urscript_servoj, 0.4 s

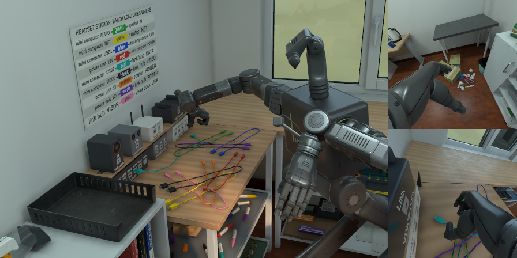R joints 103 99 -106 89 -123 104 -20, 235 -729 70, 10 -34 -93, -96 -28 0, 28, tips 16 17 108, 17 76 109, 6 44 74, -10 40 66, -21 39 60. L joints 147 82 -109 140 -107 100 -62, 396 338 271, 35 -21 -91, -52 -85 0, 96, tips 15 12 123, 21 -106 124, 4 -106 125, -13 -107 122, -28 -104 102. Torso joints 188. Base. Camera 935 1231 907, -31 -87 -38, -93 35 -6
servoj([1.7950, 1.7232, -1.8548, 1.5539, -2.1442, 1.8207, -0.3416]) # right
rq_move(181) # right
set_thumb([0.016, 0.017, 0.108]) # right
set_index([0.017, 0.076, 0.109]) # right
set_middle([0.006, 0.044, 0.074]) # right
set_ring([-0.010, 0.040, 0.066]) # right
set_little([-0.021, 0.039, 0.060]) # right
servoj([2.5667, 1.4255, -1.8961, 2.4466, -1.8657, 1.7450, -1.0825]) # left
rq_move(0) # left
set_thumb([0.015, 0.012, 0.123]) # left
set_index([0.021, -0.106, 0.124]) # left
set_middle([0.004, -0.106, 0.125]) # left
set_ring([-0.013, -0.107, 0.122]) # left
set_little([-0.028, -0.104, 0.102]) # left
set_torso([0.188])
set_base([0.000, 0.000, 0.0000])

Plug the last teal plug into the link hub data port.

servoj([1.7509, 1.6757, -1.9085, 1.5953, -2.1035, 1.8189, -0.1088]) # right
rq_move(229) # right
set_thumb([0.018, 0.030, 0.107]) # right
set_index([0.018, 0.065, 0.108]) # right
set_ring([-0.010, 0.040, 0.065]) # right
